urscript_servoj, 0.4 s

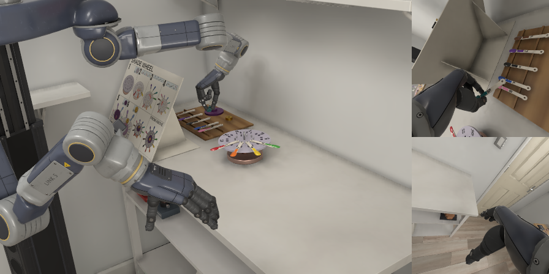R joints 2 43 -9 87 31 -92 -19, 568 -68 1009, 1 13 -99, 77 63 9, 96, tips 15 -12 123, 21 106 124, 4 106 125, -13 107 122, -28 104 102. L joints 53 89 113 55 47 91 -68, 110 632 921, 11 -10 -99, 81 58 4, 0, tips 15 -36 124, 16 -57 126, 7 -43 68, -10 -40 60, -20 -38 56. Torso joints 615. Base. Camera 1067 -600 1496, -57 71 -41, 80 60 -7
servoj([0.0380, 0.7423, -0.1651, 1.5167, 0.5470, -1.6058, -0.3369]) # right
rq_move(0) # right
set_thumb([0.015, -0.012, 0.123]) # right
set_index([0.021, 0.106, 0.124]) # right
set_middle([0.004, 0.106, 0.125]) # right
set_ring([-0.013, 0.107, 0.122]) # right
set_little([-0.028, 0.104, 0.102]) # right
servoj([0.9181, 1.5526, 1.9777, 0.9537, 0.8254, 1.5875, -1.1828]) # left
rq_move(255) # left
set_thumb([0.015, -0.036, 0.124]) # left
set_index([0.016, -0.057, 0.126]) # left
set_middle([0.007, -0.043, 0.068]) # left
set_ring([-0.010, -0.040, 0.060]) # left
set_little([-0.020, -0.038, 0.056]) # left
set_torso([0.615])
set_base([0.000, 0.000, 0.0000])

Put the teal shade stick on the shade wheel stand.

servoj([0.8526, 1.5790, 2.0223, 0.9658, 0.9525, 1.6850, -0.8676]) # left
set_thumb([0.016, -0.043, 0.122]) # left
set_index([0.017, -0.050, 0.123]) # left
set_middle([0.007, -0.043, 0.067]) # left
set_base([0.000, 0.000, 0.0001])
